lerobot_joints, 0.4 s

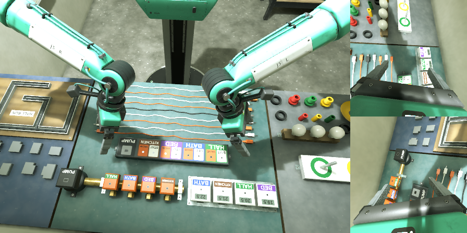R joints 112 28 -121 103 73 -81 -34, 655 -189 176, 41 -37 -83, -88 -39 -26, 110. L joints 113 29 -122 102 78 -92 -31, 631 246 183, 25 54 -80, 96 -22 15, 110. Torso joints 653. Base. Camera 858 50 747, -44 -3 -90, -7 100 0
{"right_j1.pos": 112.0, "right_j2.pos": 27.7, "right_j3.pos": -120.5, "right_j4.pos": 102.8, "right_j5.pos": 73.5, "right_j6.pos": -80.6, "right_j7.pos": -34.1, "right_grip.pos": 100, "left_j1.pos": 112.8, "left_j2.pos": 29.4, "left_j3.pos": -122.1, "left_j4.pos": 101.9, "left_j5.pos": 78.4, "left_j6.pos": -91.7, "left_j7.pos": -31.2, "left_grip.pos": 100, "t1.pos": 653.4, "forward.pos": 0.0, "left.pos": 0.0, "turn_left.pos": 0.0}

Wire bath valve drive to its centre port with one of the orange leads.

{"right_j1.pos": 112.2, "right_j2.pos": 26.2, "right_j3.pos": -120.8, "right_j4.pos": 101.7, "right_j5.pos": 78.4, "right_j6.pos": -87.4, "right_j7.pos": -30.6, "right_grip.pos": 100, "left_j1.pos": 112.8, "left_j2.pos": 29.4, "left_j3.pos": -122.1, "left_j4.pos": 101.9, "left_j5.pos": 78.4, "left_j6.pos": -91.6, "left_j7.pos": -31.2, "left_grip.pos": 100, "t1.pos": 653.4, "forward.pos": 0.1, "left.pos": -0.1, "turn_left.pos": 0.0}
